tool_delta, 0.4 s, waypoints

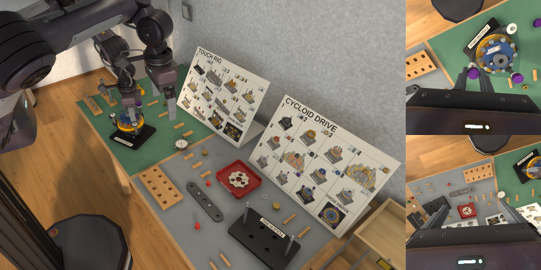R -107 469 631, 0 100 0, -45 0 89, 110. L -275 712 875, 0 100 0, -17 0 99, 24. Base. Camera 869, 0 68 73, 100 0 0

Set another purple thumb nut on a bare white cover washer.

R500499500500500500500 L500499503500500500476 B500500500
